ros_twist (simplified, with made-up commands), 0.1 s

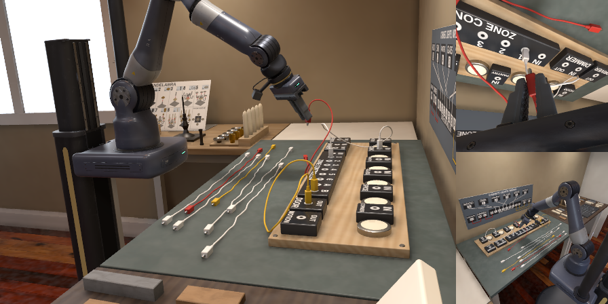R 602 42 994, 42 31 -85, -69 72 -8, 12. Base. Camera 815 -1194 1187, -34 91 -22, 94 33 -7

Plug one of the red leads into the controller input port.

twist: {linear: {x: 0.119, y: 0.165, z: -0.138}, angular: {x: 0.44, y: -0.18, z: -0.17}}
gripper: {position: 0.000}
cmd_vel: {linear: {x: 0.000, y: 0.000}, angular: {z: 0.00}}
